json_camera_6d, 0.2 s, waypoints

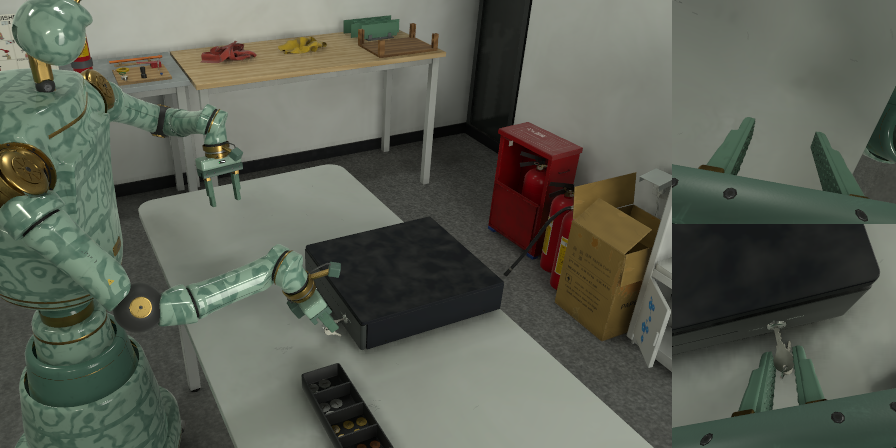R -14 221 1431, 46 64 61, 39 47 -79, 20. L -297 -68 1709, 10 93 36, -84 27 -47, 60. Base. Camera 1713, 0 -86 -51
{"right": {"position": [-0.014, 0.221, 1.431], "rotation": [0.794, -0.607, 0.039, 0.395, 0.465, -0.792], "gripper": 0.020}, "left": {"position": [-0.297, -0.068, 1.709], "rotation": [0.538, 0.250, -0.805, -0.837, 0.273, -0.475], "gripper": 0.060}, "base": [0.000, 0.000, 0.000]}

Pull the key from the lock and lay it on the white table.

{"right": {"position": [-0.014, 0.220, 1.431], "rotation": [0.794, -0.607, 0.039, 0.394, 0.465, -0.793], "gripper": 0.014}, "left": {"position": [-0.297, -0.068, 1.709], "rotation": [0.539, 0.251, -0.804, -0.837, 0.273, -0.475], "gripper": 0.060}, "base": [0.000, 0.000, 0.000]}
